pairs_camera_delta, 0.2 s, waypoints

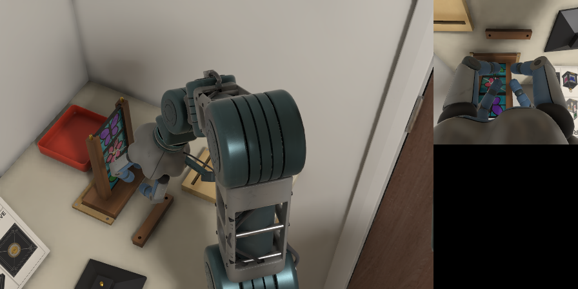R -141 57 1143, -38 43 82, -89 8 -46, 32, tips 0 -27 155, 26 0 154, 0 24 154, -24 0 154. Base. Camera 1064, 1 -63 -77

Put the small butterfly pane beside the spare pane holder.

position x=-12 y=-40 z=-21 rotation rx=+1.7 ry=-3.2 rz=+2.3 grip=+5 thumb thumb_x=+0 thumb_y=+0 thumb_z=+3 index index_x=+3 index_y=+0 index_z=+4 middle middle_x=+0 middle_y=+3 middle_z=+4 ring ring_x=-3 ring_y=+0 ring_z=+4 | base forward=+0 left=+0 turn_left=+0.0
